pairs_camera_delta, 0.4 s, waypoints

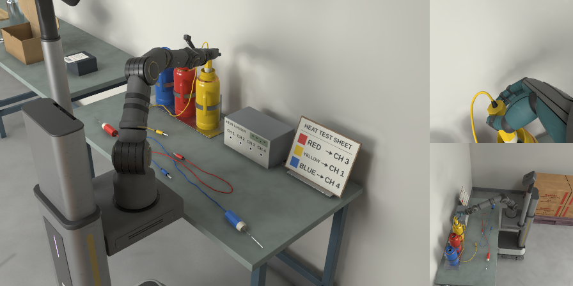R -27 -362 1974, -19 -15 97, 98 -12 17, 26, tips 14 20 104, 18 57 105, 3 58 105. Base. Camera 1083, 1 -85 -53

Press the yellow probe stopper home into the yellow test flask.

position x=+0 y=+17 z=+12 rotation rx=-0.5 ry=-0.2 rz=+0.2 grip=-16 thumb thumb_x=+2 thumb_y=+37 thumb_z=-17 index index_x=-1 index_y=-24 index_z=-10 middle middle_x=+0 middle_y=-13 middle_z=-5
